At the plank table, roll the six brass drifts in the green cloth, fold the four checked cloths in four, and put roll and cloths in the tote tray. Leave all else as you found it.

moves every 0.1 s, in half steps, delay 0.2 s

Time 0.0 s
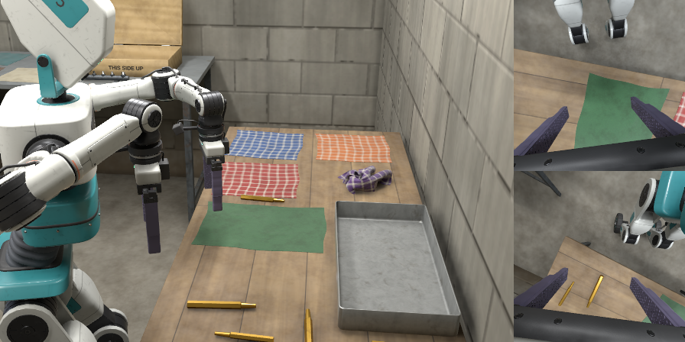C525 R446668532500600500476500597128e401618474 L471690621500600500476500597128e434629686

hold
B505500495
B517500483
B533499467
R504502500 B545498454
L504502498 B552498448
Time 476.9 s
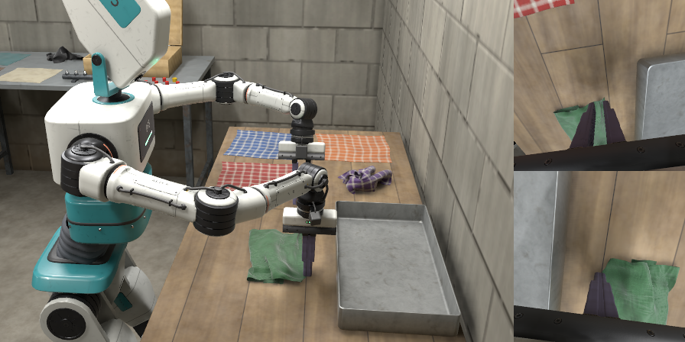C525 R534721575500600500400500509000e481647522 L532702636498595469600500491016e476638705

R512504497
R508504497
hold
hold
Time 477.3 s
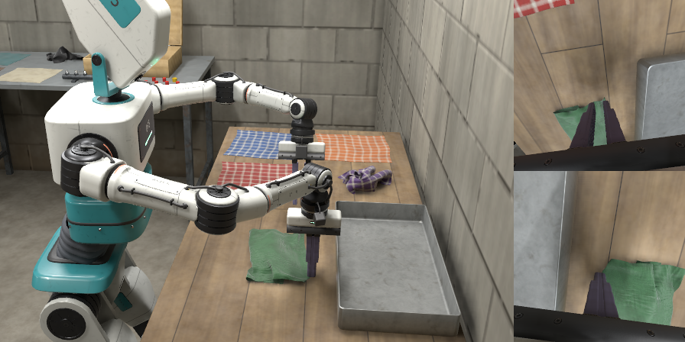C525 R536721575500600500400500509000e482647523 L531702636498595469600500491016e476638705

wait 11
R502490498
R502476496
R497462494502500500500
R491456489506500499500
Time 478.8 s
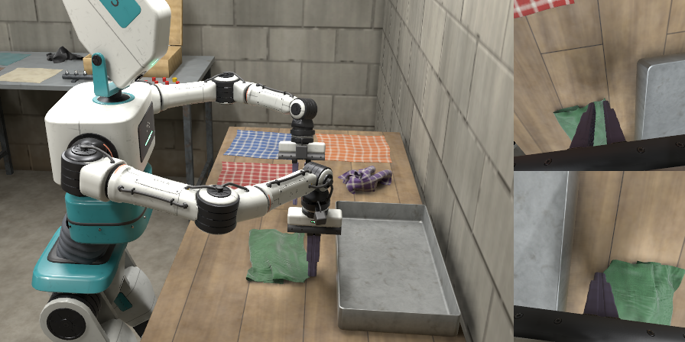C525 R536720575500600500400500509000e482647523 L532702636498595469600500491016e476638705

R481460476512500499500
R472466469518500498500
R470470469520500500500
R470472471518500500500e462496436
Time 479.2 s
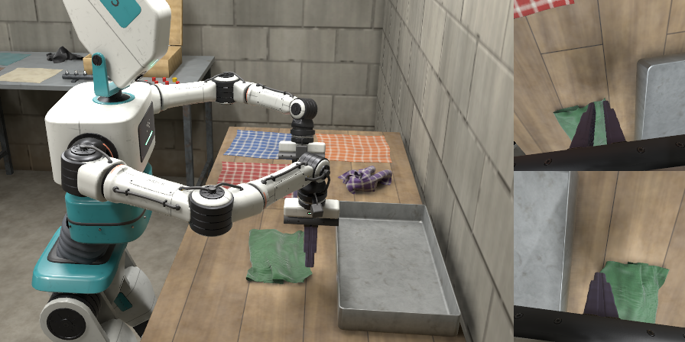C525 R534710571501600507400500509000e480644516 L532702636497595469600500491016e476638705

R473478475516500500500e466494446
R477480478514500500500
R482482480512500501500
R484486484510500499500
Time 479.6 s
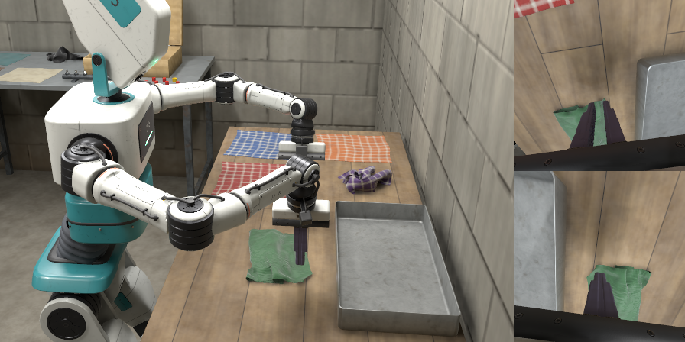C525 R527705565502598520400500509000e471643502 L532702636497595469600500491016e476638705

R491494491
hold
R500500500
hold
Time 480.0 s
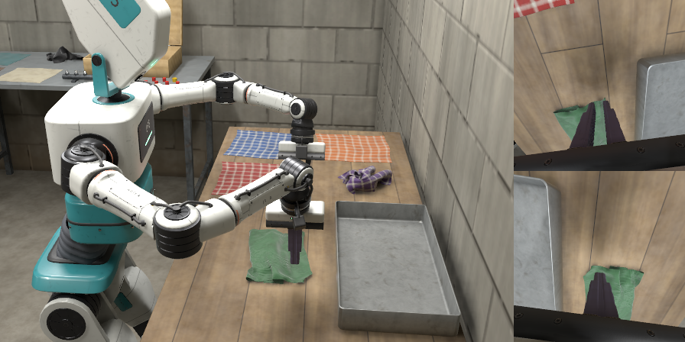C525 R524702562503597526400501509000e466644495 L532702635498595469600500491016e476638705

R500500500500500502540 L500500500500500500540
R499500508500508502540 L496498502498500500540
R496502517496518502540 L493498507498500500540
R492502521495524505540 L489500509496500500540
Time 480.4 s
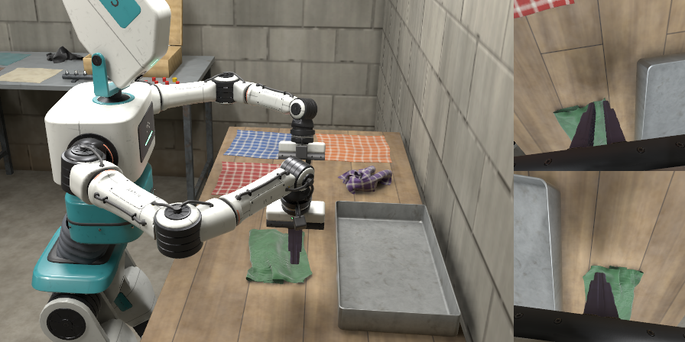C525 R524702562502597526400500509000e466644496 L532702636498595469600500491016e476638705

R493502523495528507540 L489500511496500500540
R493504525495530507531 L487498512496500500540
R491504529495530505500 L487498512494500501540
R491504529493532505500 L487500512494500501524
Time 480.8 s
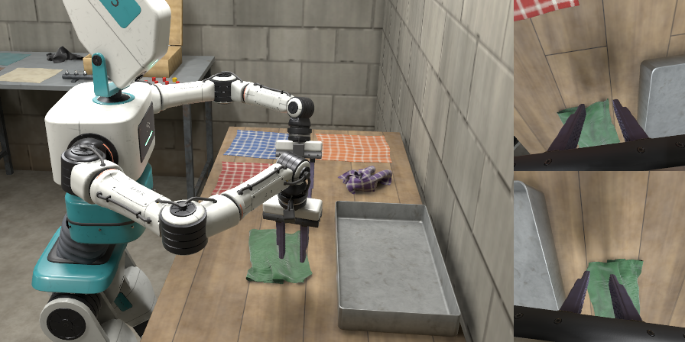C525 R523703567503598521404497529049e468643498 L529702638497594467600500491065e474638709

R491504527493532507500 L485498514494500503500
R491504527495532507500 L487498512
R493504527495532507500 L487498512496500500500
R493504527495530507500e517488526 L487498512494500501500
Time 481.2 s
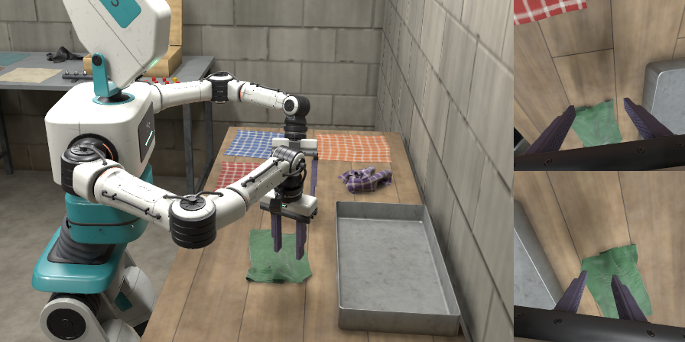C525 R521704573503599516415495552050e472643503 L526701641496593463600500491099e471640713

R491504527495530507500e517490528 L485498512494500501500
R491504527495532505500 L485500510496500500500
R491504525495532505500 L485500510496500500500
R491504525495532505500 L485498510494500501500
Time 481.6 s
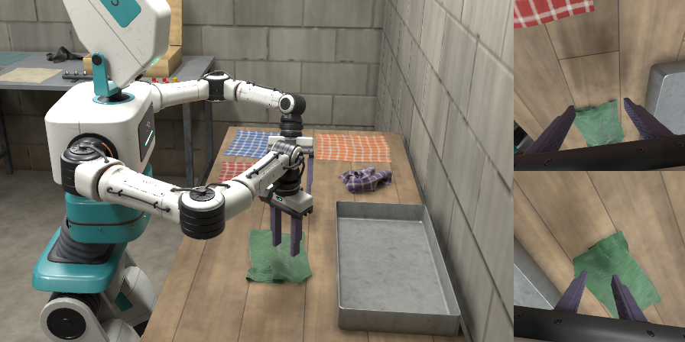C525 R520704578502599511428494569050e476642509 L524701643496591460600500491099e468640718

R491506525496532502500 L483498508494500501500
R491506525496532500500 L483500508494500501500
R491506523496532502500 L481500506494500501500
R491506523498532502500 L481500508494500501500
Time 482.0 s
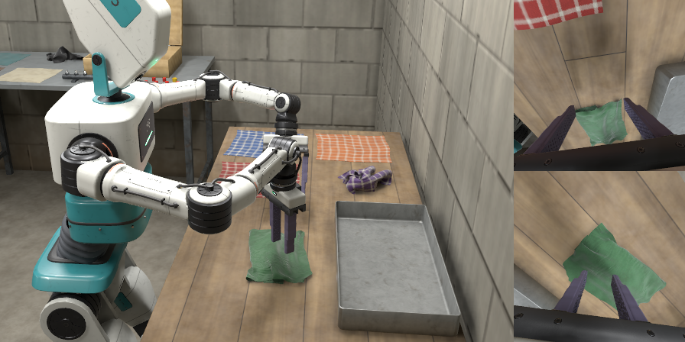C525 R518705584501600507447495585050e479642515 L520701645496590456600500491099e464641722

R491508525498532502500 L483500508
R491508525496532502500 L483500508496502500500
R491506525496532500500 L481500506494500501500
R491506523496532500500 L483502506494500501500
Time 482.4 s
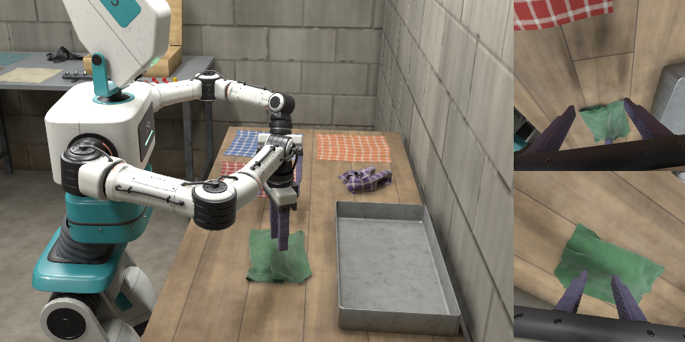C525 R515707590501600504473497596050e481643520 L516701647496588452600500491099e460642725

R490508521498532502500e507500521 L483500506494500501500
R492512521498530502500e507498521 L483500506494500501500
R494514517498524500500 L481500506492500501500
R495520511498512500500 L480500504490500501500
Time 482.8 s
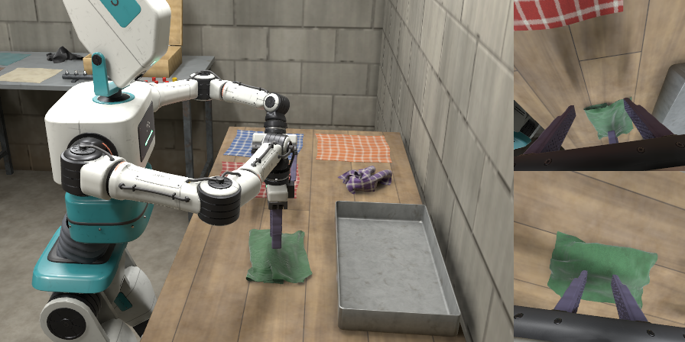C525 R514709595500600501497499600050e483643525 L512701648496586448600500491099e456643729

R498524504 L484500504492500501500
R500516502 L492500501
L496500498498500502500
R500500500
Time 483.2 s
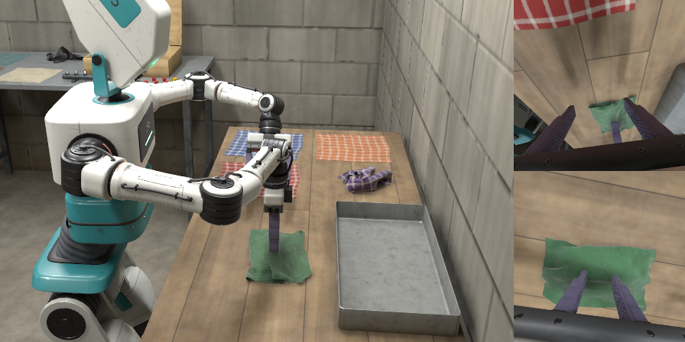C525 R513713597500600500506500600050e484645528 L508701649495583444600500491099e451644732

L500500500
hold
R500504500
R500508500
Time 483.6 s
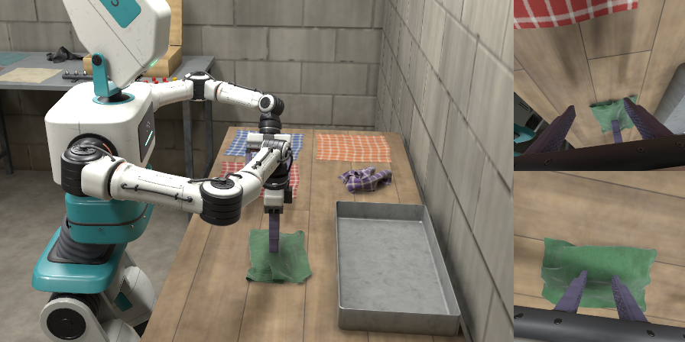C525 R513713597500600500505500600050e484645528 L508701649495582443600500491099e451644732

hold
hold
hold
hold
R492504501
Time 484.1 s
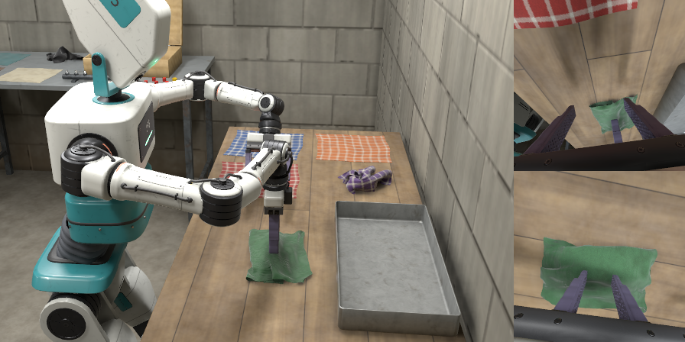C525 R513714597500600500505500600050e484646528 L508701649495582443600500491099e451644732

R486506500
R482506500
R482508502
R488508499
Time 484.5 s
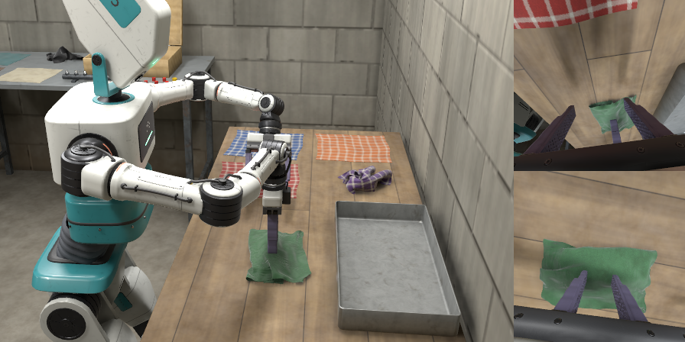C525 R511714598501600500505500600050e483646528 L508701649495582443600500491099e451644732

hold
R496508498
hold
hold
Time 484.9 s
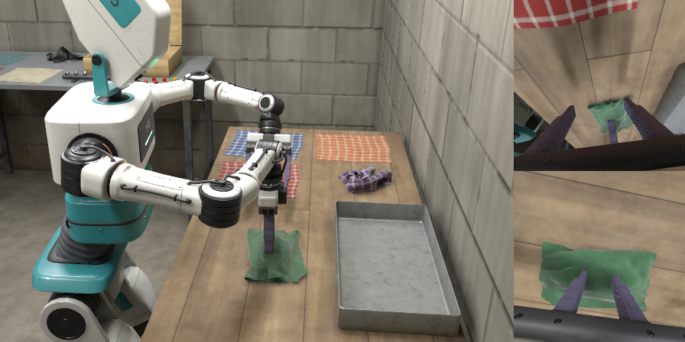C525 R509714598501600500505500600050e483646527 L508701649495582443600500491099e451644732

R490508499
R482508500
R478508501
R480508500
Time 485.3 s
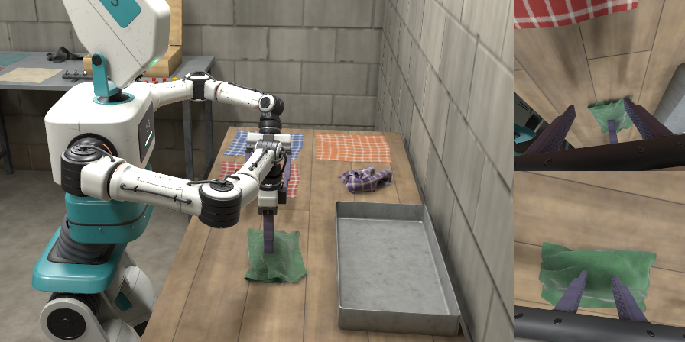C525 R509714598501600500505500600050e483646527 L508701649495582443600500491099e451644732

hold
R496502498
hold
hold
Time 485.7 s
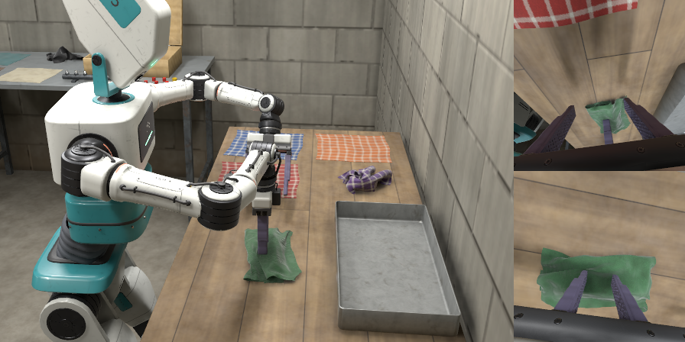C525 R505715598501600500505500600050e483647526 L508701649495582443600500491099e451644732

hold
R492502501
R486504502
R484506502
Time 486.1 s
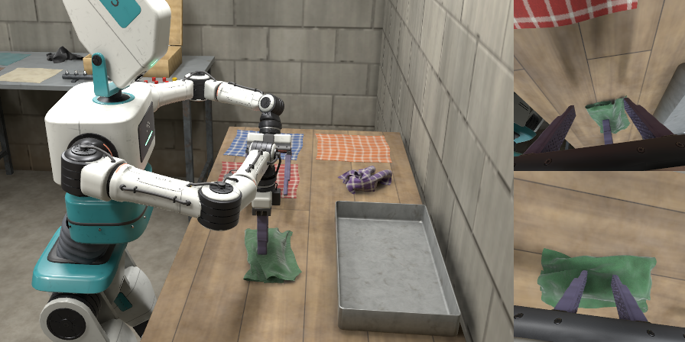C525 R505715598500600500505500600050e483647526 L508701649495582443600500491099e451644732

R484506502
R490504501
hold
hold
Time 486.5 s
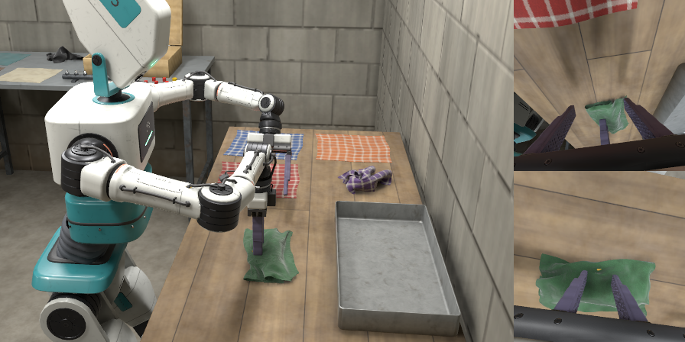C525 R502716598500600500505500600050e483648526 L508701649495582443600500491099e451644732

hold
R500486500
R506474499
R522470497
R536472494
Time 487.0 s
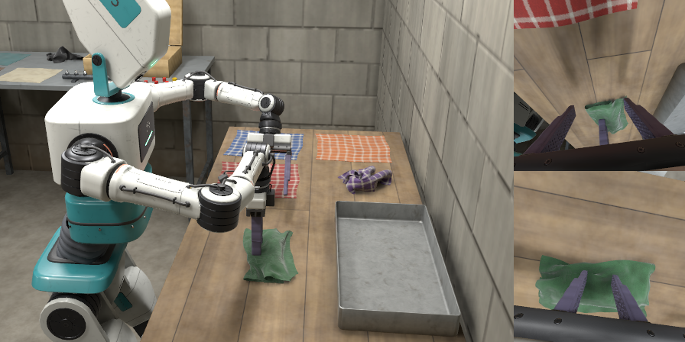C525 R502715598500600500505500600050e483647526 L508701649495582443600500491099e451644732

R545480491
R551492490
R551506490e503494510
R549518488e503496510
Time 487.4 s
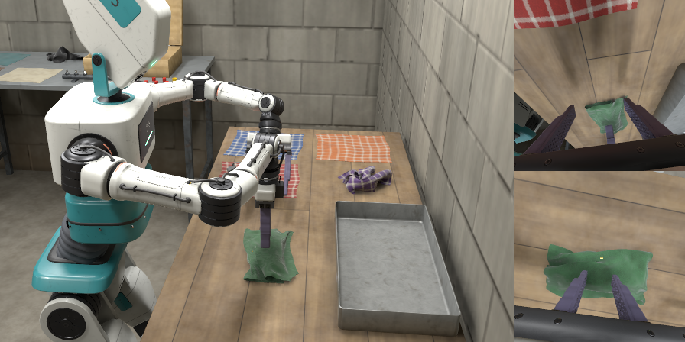C525 R507710597500600500505500600050e483644526 L508701649495582443600500491099e451644732

R543528489e501508508
R535536492
R522536495
R508534497
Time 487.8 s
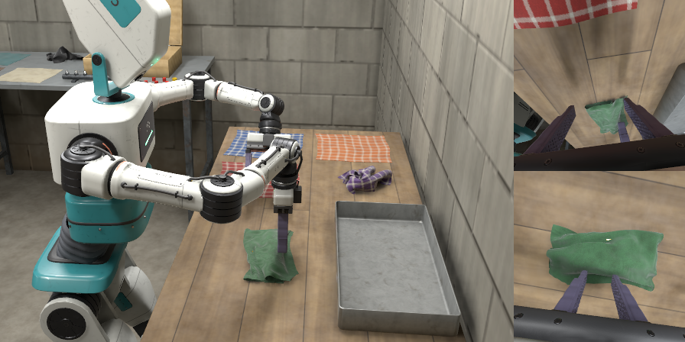C525 R519713595500600500505500600050e484644529 L508701649495582443600500491099e451644732

R502526500
R500518500
R498510500
hold
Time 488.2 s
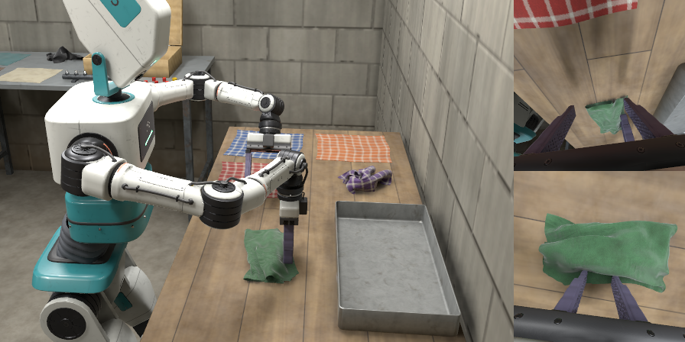C525 R522719594500600500505500600050e484648530 L508701649495582443600500491099e451644732

hold
hold
R504506500
R508506499
R512504499
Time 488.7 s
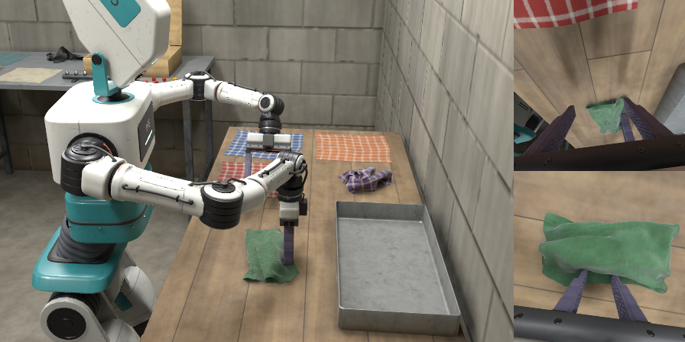C525 R522720594501600499505501600050e484648530 L508701649495582443600500491099e451644732

R514504498
R514504498
R516504498500502500500
R516504498
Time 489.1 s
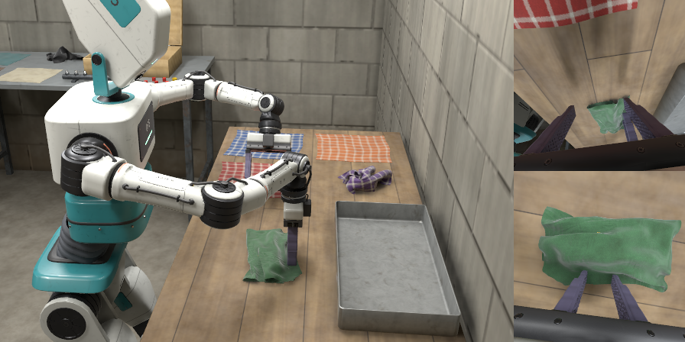C525 R525721594500600500505500600050e484648531 L508701649495582443600500491099e451644732

R516504498
R516504498
R516504498
R514504498
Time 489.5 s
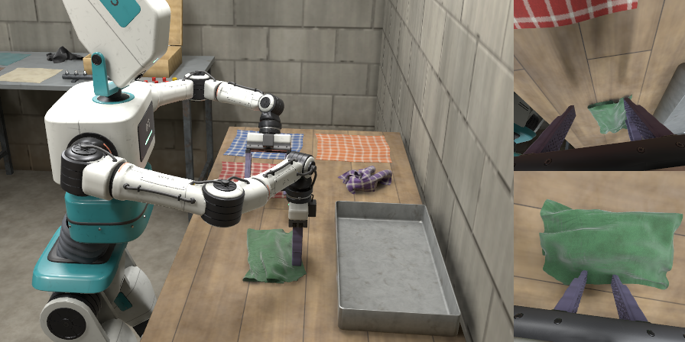C525 R528721594500600500506500600050e484648533 L508701649495582443600500491099e451644732

R514504498
R514504498
R514504498
hold
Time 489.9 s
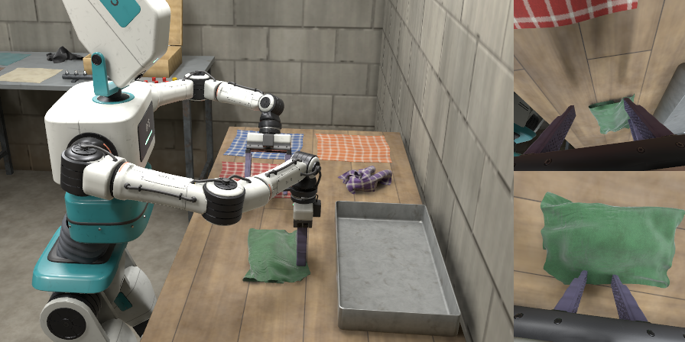C525 R531721593500600500506500600050e484648534 L508701649495582443600500491099e451644732

hold
hold
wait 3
R502496498500496500490 L509504491508500499460
R502488496500492500490 L518508482516500498460
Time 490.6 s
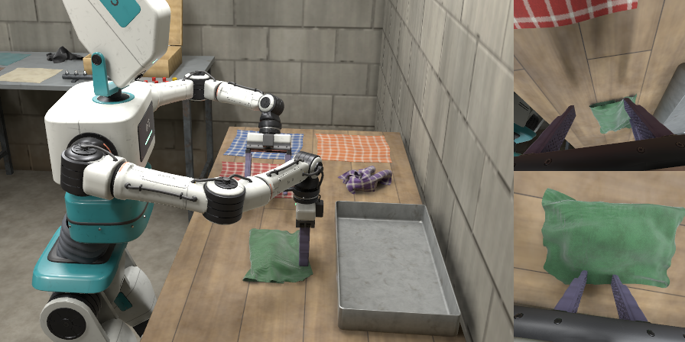C525 R532721593500600500506500600050e485648535 L508701649495582443600500491099e451644732

R501480494500490500484 L525510475522502497460
R499476494500486500500 L529512470528500497460
R499476490500484500500 L532514466530500497460
R498478486500482500500 L532514466530500497475
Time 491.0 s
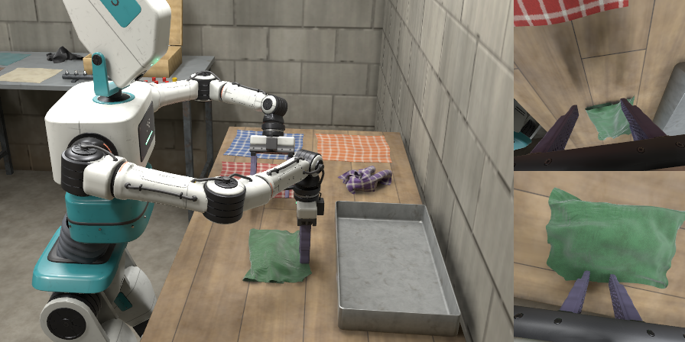C525 R532719593500600500502500600040e485647534 L510702646495586450600500491087e458643728

R496484486500474500500 L523510473522500497500
R496490486500468500500e498486484 L514506482512500499500
R496494486500466500500 L513504486508500499500e519486476
R496496484500466500500 L511506489508500499500e516488478
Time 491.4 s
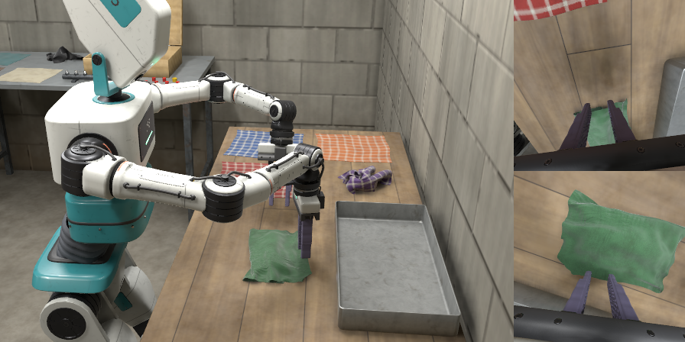C525 R532714590500600500485500599034e484645531 L517705638497596471600500490034e470640715

R496498482500466500500 L511504487508500499500
R496498482500466500500 L510506485506500499500
R496502482500466502500 L511508487508500499500
R496500482500466500500 L511506487508500499500
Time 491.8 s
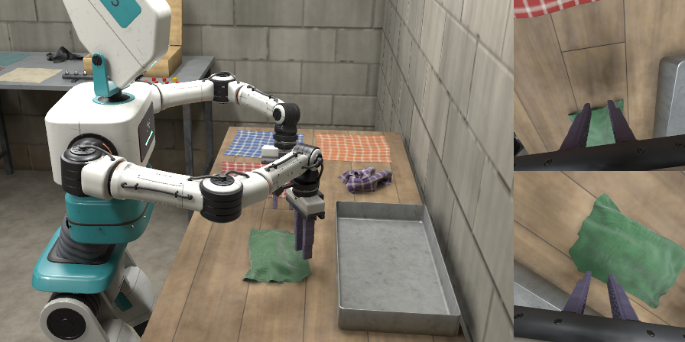C525 R531712586501600500460500592034e484643528 L520706636498597477600500490034e474638709

R496498482500466500500 L511504487508500499500
R496498482500466500500 L511504487508500499500
R496498482500466500500 L511506487508500499500
R496498482498466500500 L511506487508500499500
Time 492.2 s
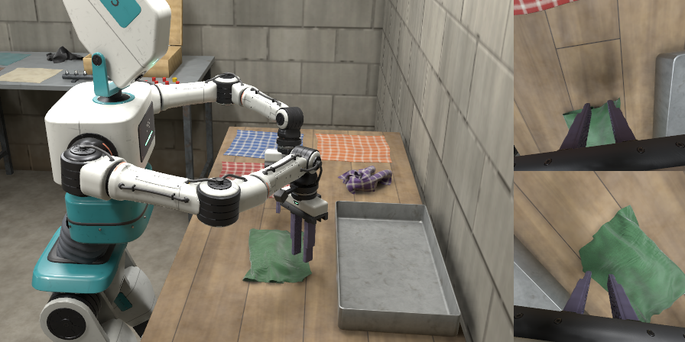C525 R530712582500600500437500578034e483643524 L522707633498598483600500490034e477638704

R496498482498466500500 L511504487506500497500
R496498482500466500500 L511504487506500497500
R496498482500466500500 L511506487508500499500
R496500480500466500500 L510506485508500499500
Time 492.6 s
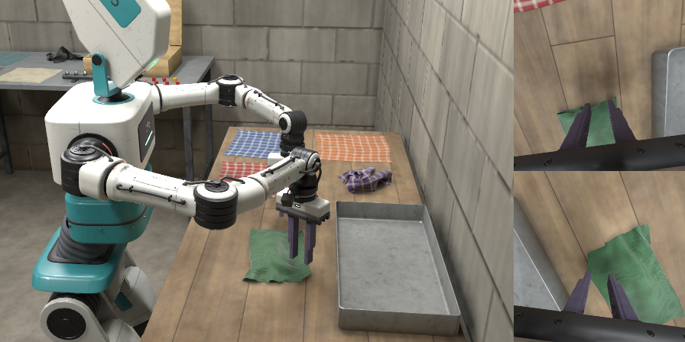C525 R529712578500600500419500558034e481643520 L524708630499599488600500490034e480637698

R496500482500466500500e494494485 L511506487508500499500
R496498482500466500500e494492485 L511504489508498499500
R496498484500466500500e494496487 L509506489508500499500
R496504486500468500500e497498490 L509510489508500499500
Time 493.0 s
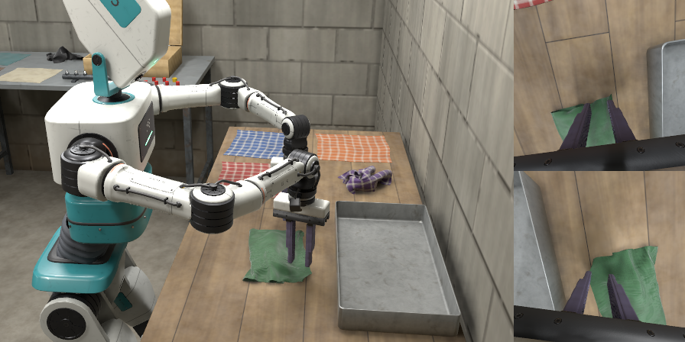C525 R528712574500600500406500535034e480643517 L527710627499600494600500490034e483637691

R497516488500476500500 L507522489506500499500
R497524488500486500500 L507532491
R499516492500494500500 L504522496
R500506498 L502508500
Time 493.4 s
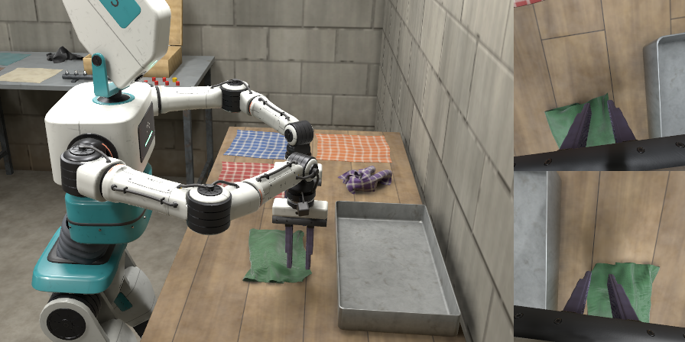C525 R527713571500600500401500512034e479643514 L529712624500600500600500491034e484638684

R500500500500500500500
hold
R500502500 L500502500
R500514500 L500514500
R500528502 L500526500
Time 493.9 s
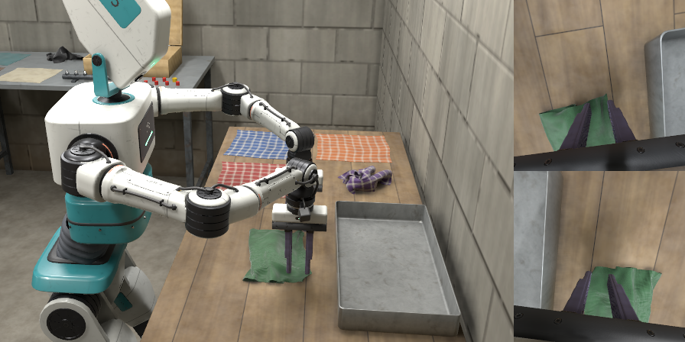C525 R527715570500600500400500509034e478644513 L529715623500600500600500491034e485639683

R500528502 L500526500
R500518500 L500518500
R500510498 L500510500
hold
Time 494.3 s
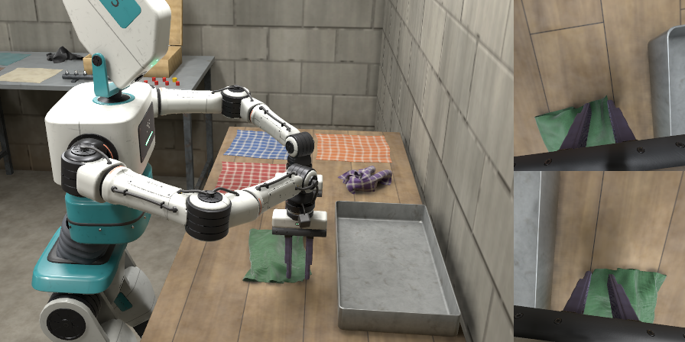C525 R527720571500600500400500509034e478646514 L529720624500600500600500491034e485642683

hold
hold
R498502500498500500497 L498502500500500500497
R496502500 L496502500500500500496e500490502
R494502499 L494502501500500500508e500494502
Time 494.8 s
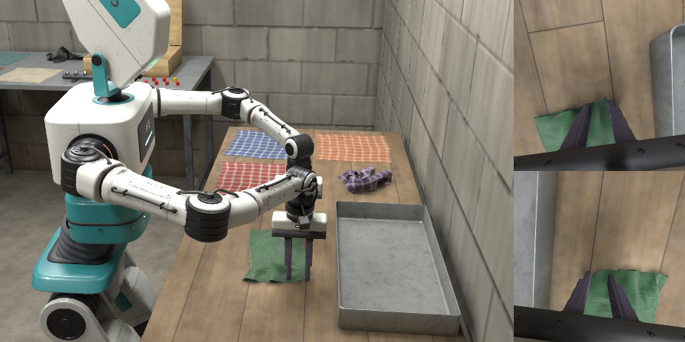C525 R527721571500600501400500509034e478646514 L529721624500600500600500491034e485642683

R494502499500500500508 L494502501500500500497e500500502
R494502501500500502497 L494502501
R494502501 L494502501
R494502501 L494502501
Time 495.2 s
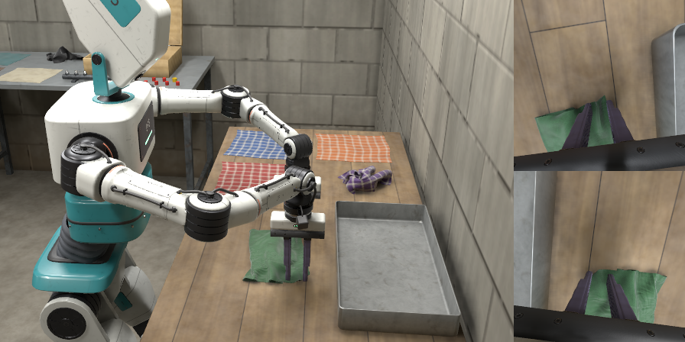C525 R526721570501600500400501509031e478646513 L528721624500600500600500491030e484641684

R494502501500500500496 L494502501500500500497
R494502501 L494502501
R494502501500500500497 L494502501500500500497
hold
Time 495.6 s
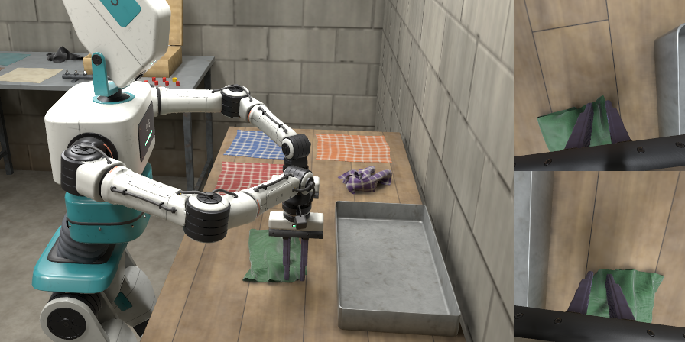C525 R525721571500600500400500509027e478646513 L527721624500600500600500491025e484641684

R498502500500500500497 L500502500500500500497
hold
R500502500500500502497 L500502500500500500497
hold
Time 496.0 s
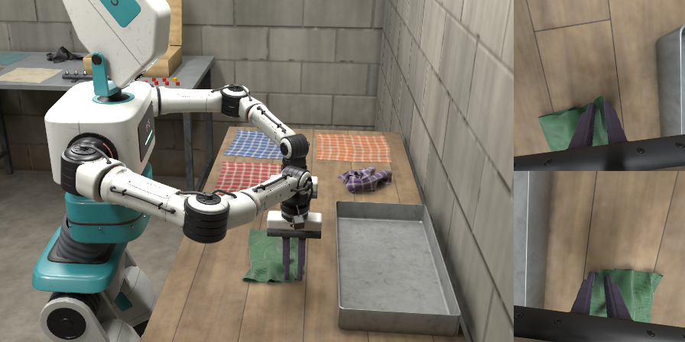C525 R524721571501600500400501509021e477646512 L526721624500600500600500491019e484641685

R500502500500500500497 L500502500500500500497
hold
R500502500500500500497 L500502500500500500497
R500502500500500500492 L500502500500500500493
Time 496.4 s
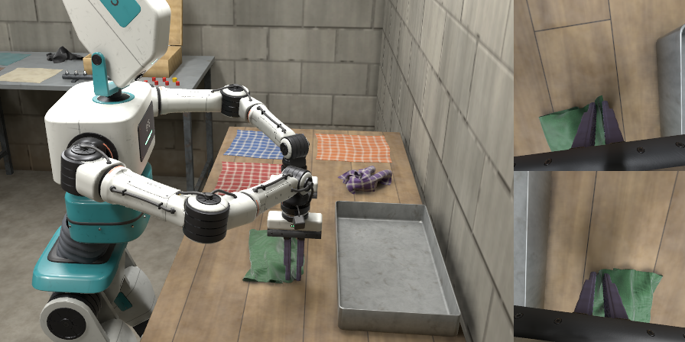C525 R524721571500600500400500509015e477646512 L526721624500600500600500491013e484641685

R500500500500500500494 L502500500500500500495
hold
hold
L500500500
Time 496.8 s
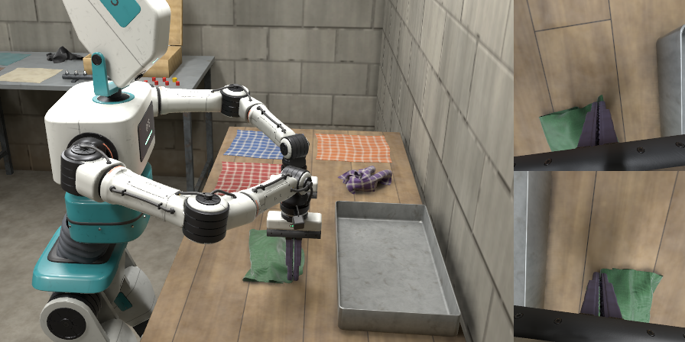C525 R524721571501600500400500509004e477646512 L526721624500600500600500491002e484641685

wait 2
R496494498 L496492500
R490486499 L492484501
R486478498 L488480501
R484476498 L486476504
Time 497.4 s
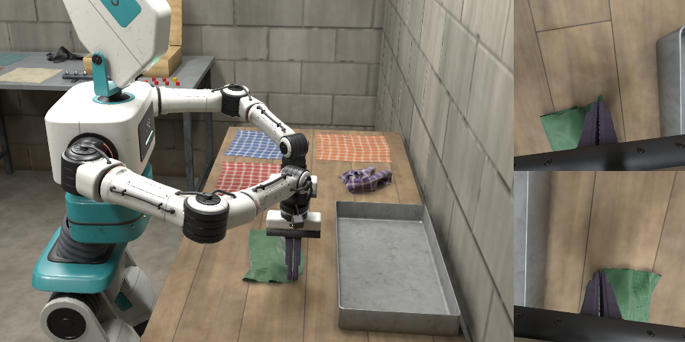C525 R524720571500600500400500510003e477646512 L526719624500600500600500491002e484641685

R478472499 L480470504
R472466501 L474468503
R468464502 L470464501500500502500
R466464502 L466462504
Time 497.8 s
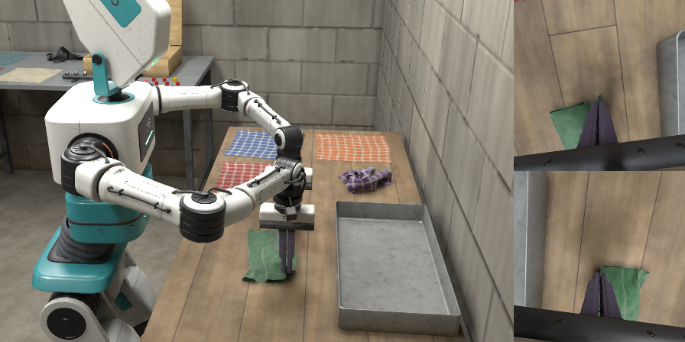C525 R519714570501600500400501509003e476644509 L522714624501600500600499491002e483638688

R464464502 L462464504
R462466502 L462466504e492476519
R456472503e493482491 L458472503e492474517
R454480503 L454480503e492486519
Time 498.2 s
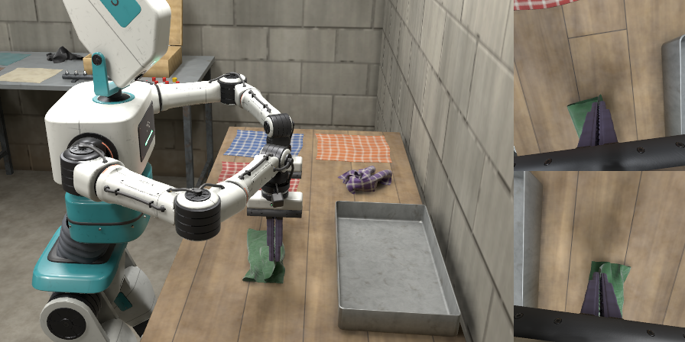C525 R512706571501600500400501509003e474640506 L514705625500600500600500491002e482634693

R452486506 L450488504
R448494504 L448494504
R448498504 L448498504
R448502504 L450500506
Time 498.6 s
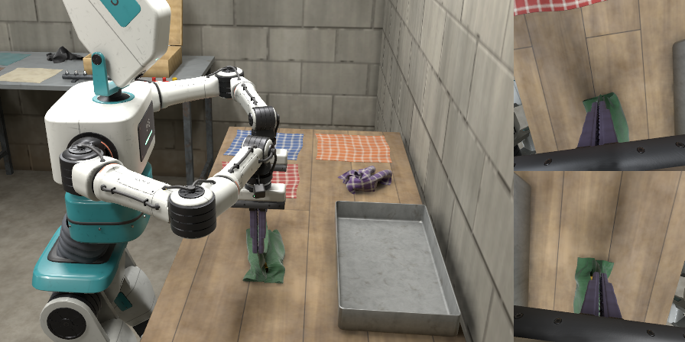C525 R501701572501600500400501509003e472638503 L504702626500600500600500491002e480631697

R450508504 L450508506
R452516504 L452516504
R454522505 L454522503
R456526505 L456526503e497504506
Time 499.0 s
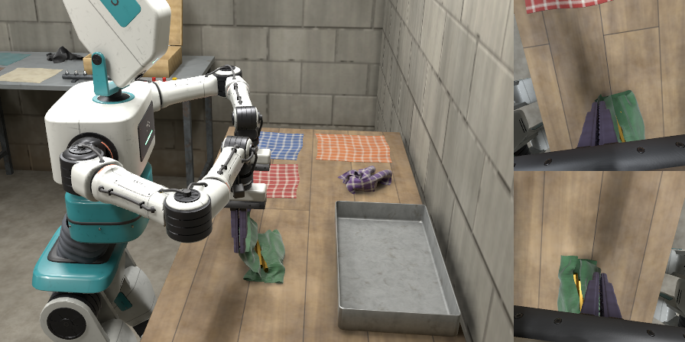C525 R490702573501600500400501510003e470638500 L493702627500600500600500491002e479631701

R462528504 L462530502
R470530501500500502500 L472530503
R480530502 L480530502
R488530501 L486530502
